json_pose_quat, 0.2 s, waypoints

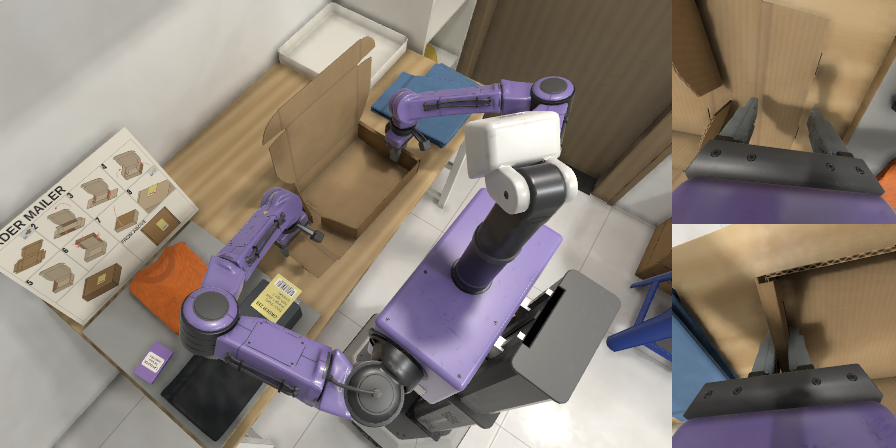R 422 -372 796, 0 0 -100, 0 100 0, 17. L 465 39 801, 0 -7 -100, 1 100 -7, 70. Base. Camera 50 340 1867, 30 -34 -89, -77 -64 -1
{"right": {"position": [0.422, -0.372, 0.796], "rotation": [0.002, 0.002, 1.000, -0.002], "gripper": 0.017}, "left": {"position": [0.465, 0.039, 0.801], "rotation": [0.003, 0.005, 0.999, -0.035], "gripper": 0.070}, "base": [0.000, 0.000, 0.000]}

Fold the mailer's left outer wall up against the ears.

{"right": {"position": [0.422, -0.372, 0.785], "rotation": [-0.001, 0.003, 1.000, -0.001], "gripper": 0.000}, "left": {"position": [0.467, 0.037, 0.802], "rotation": [0.002, 0.005, 0.999, -0.034]}}
